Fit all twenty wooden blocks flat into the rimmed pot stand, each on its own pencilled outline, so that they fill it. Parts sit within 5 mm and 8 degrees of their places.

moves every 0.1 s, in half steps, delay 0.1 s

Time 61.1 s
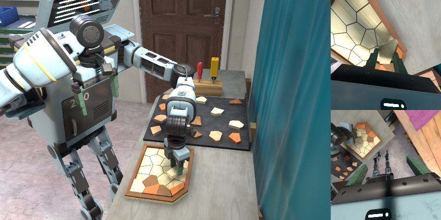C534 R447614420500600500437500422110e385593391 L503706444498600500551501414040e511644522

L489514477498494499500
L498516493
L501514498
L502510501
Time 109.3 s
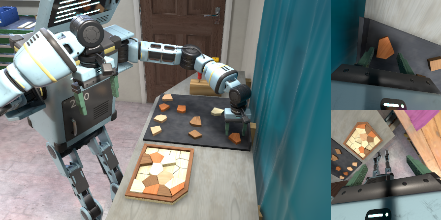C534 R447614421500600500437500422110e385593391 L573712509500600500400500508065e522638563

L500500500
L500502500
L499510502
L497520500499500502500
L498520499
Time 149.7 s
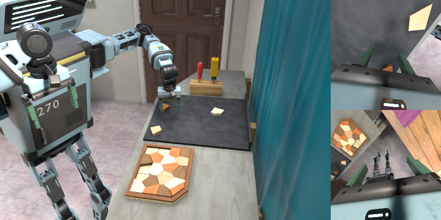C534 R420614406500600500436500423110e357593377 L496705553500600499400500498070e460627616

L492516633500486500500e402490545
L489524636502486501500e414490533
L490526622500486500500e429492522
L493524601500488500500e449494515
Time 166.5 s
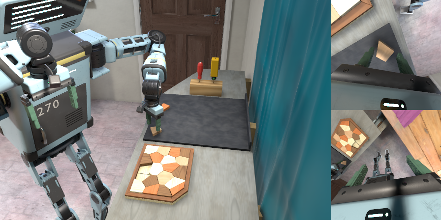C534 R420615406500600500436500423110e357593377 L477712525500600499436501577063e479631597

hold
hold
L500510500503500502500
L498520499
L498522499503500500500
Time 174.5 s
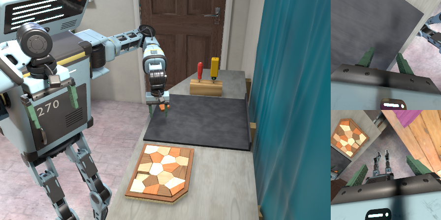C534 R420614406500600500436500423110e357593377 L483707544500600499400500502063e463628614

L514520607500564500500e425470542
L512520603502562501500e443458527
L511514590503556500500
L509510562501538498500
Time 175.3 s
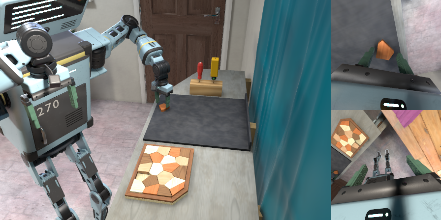C534 R420614406500600500436500423110e357593377 L486713577500600500423500564063e442619625

hold
L500508497
L496518495498498499500
L497518498
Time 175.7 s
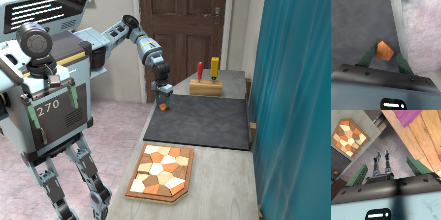C534 R420614406500600500436500423110e357593377 L486714576500600500423500564063e443619625

L498514499
L500508500
hold
hold
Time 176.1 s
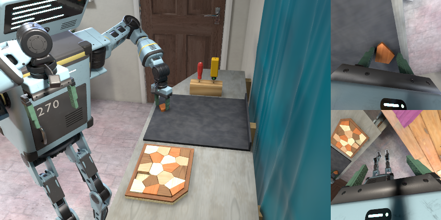C534 R420614406500600500436500423110e357593377 L486716576500600499423501564063e444620625

L500500500500500500483
hold
hold
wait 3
L500476500
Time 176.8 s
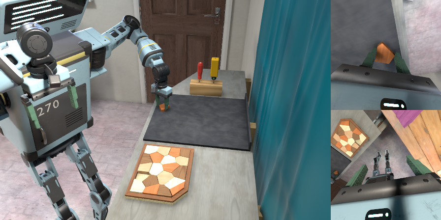C534 R420614406500600500436500423110e357593377 L486716576500600499423501564050e444620625

L500454497500498500500
L496452485500492500500
L496462465500482500500
L494476431499464502500e533520489
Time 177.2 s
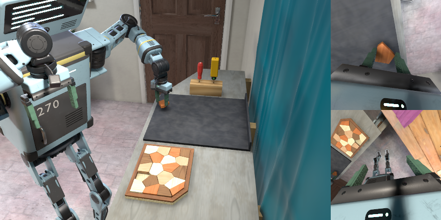C534 R420614406500600500436500423110e357593377 L486709575500600499421501562050e441618626

L488492402499452502500e565532473
L485498385502446501500e589536456
L482500375502442501500
L483500371500442500500
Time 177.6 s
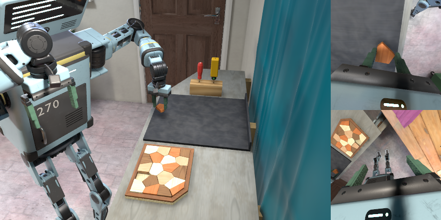C534 R420615406500600500436500423110e357593377 L483706552500600500404500527050e460626616

L483500368500440500500
L481500370499440502500
L481500370499438502500
L481500370500438500500e579528372
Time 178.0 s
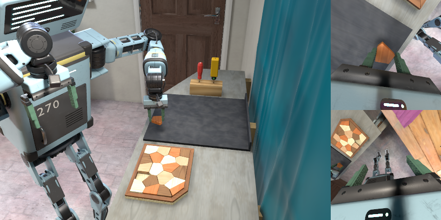C534 R420614406500600500436500423110e357593377 L480706527500600500401500489050e477632600

L483500368500438500500e566524362
L481498370500440500500e549524362
L479500370500440500500e533524363
L481500370498440499500e521522364
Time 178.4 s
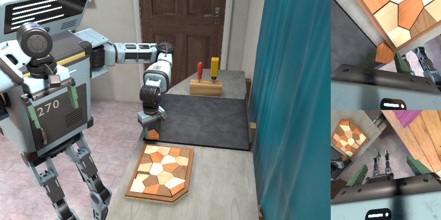C534 R420614406500600500436500423110e357593377 L476706498499600501417500445050e492638570

L481500370498440499500e509520365
L482500373500440500500e496520370
L483498371498442499500e483514374
L484502389498450499500
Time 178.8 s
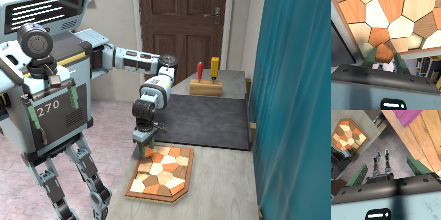C534 R420614406500600500436500423110e357592377 L472705465499600502455501411050e493643534

L486506411500458500500
L493512445500472500500
L497516473498486499500
L500518490
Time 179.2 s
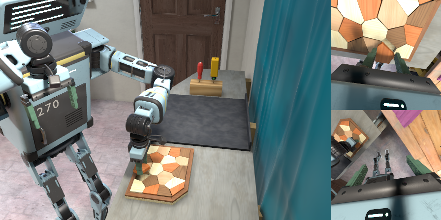C534 R420615406500600500436500423110e357593377 L470707448499600502481502402050e489646520

L501514498
L502510501
L502506501
hold
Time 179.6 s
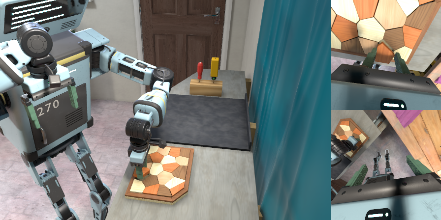C534 R420614406500600500436500423110e357593377 L470710447499600501481501402050e489647520

hold
hold
L500506500498500499500
L502512501495500496500
L502514501
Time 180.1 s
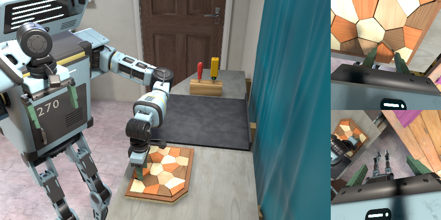C534 R420614406500600500436500423110e357593377 L470711448500600500481500402050e489647520

L500512500
L501508498
L504506498
L503506500
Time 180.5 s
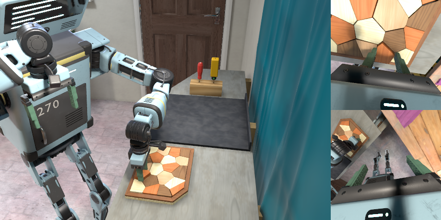C534 R420614406500600500436500423110e357593377 L470713447501600499481499402050e489649521

L500510500
L500508500
L499504502
hold
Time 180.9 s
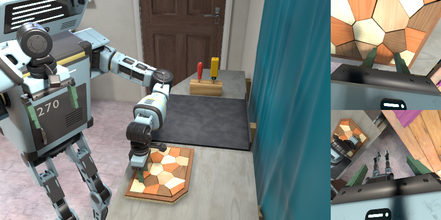C534 R420614406500600500436500423110e357593377 L471715448501600499481499402050e488650521

hold
L500502500500500500510
L500502500500500500506
hold
hold
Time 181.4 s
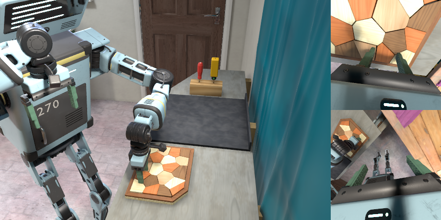C534 R420614406500600500436500423110e357593377 L471715448501600499481499402059e488650521

L500496500
L500476500
L502452501
L508436513e515462513
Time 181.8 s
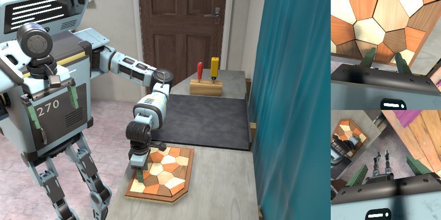C534 R420615406500600500436500423110e357593377 L470713448501600499481499402056e489649521

L516430529500498500524e520456530
L533430556
L547436581
L555450600502500501500
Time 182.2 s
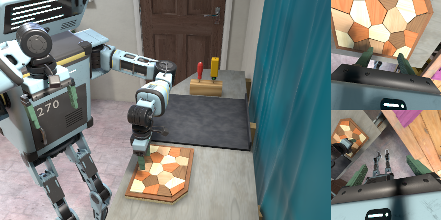C534 R420614406500600500436500423110e357593377 L474698454501600499482499402076e493640529

L560464608
L561480609e502480616
L561492609e492482616
L561498609502500501500e483486611
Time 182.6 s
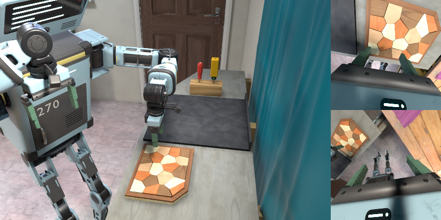C534 R420614406500600500436500423110e357593377 L487689477501600499482499402080e496635554

L560500608
L560500608502500501500
L559500605
L551500592502500501500
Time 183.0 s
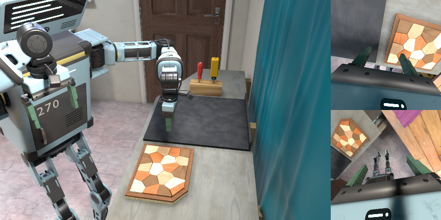C534 R420614406500600500436500423110e357593377 L500689502500600499482499402080e490633578

L540500574
L526500546
L513500522
hold
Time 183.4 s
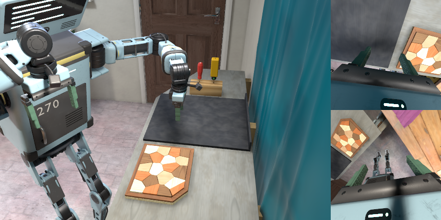C534 R420614406500600500436500423110e357593377 L508689518500600499482499402080e484631590

L502500501
hold
hold
hold
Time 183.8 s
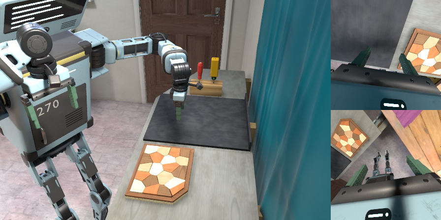C534 R420614406500600500436500423110e357592377 L509689519500600500482500402080e484631591

hold
hold
hold
hold
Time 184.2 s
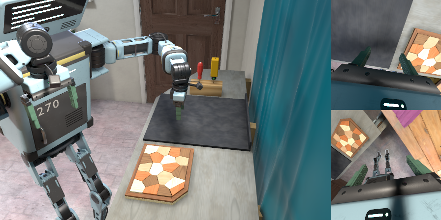C534 R420614406500600500436500423110e357592377 L509689519500600500482500402080e484631591

hold
hold
hold
hold
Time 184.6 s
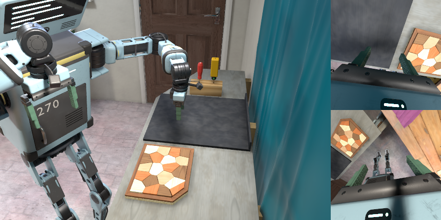C534 R420614406500600500436500423110e357592377 L509689519500600500482500402080e484631591

done
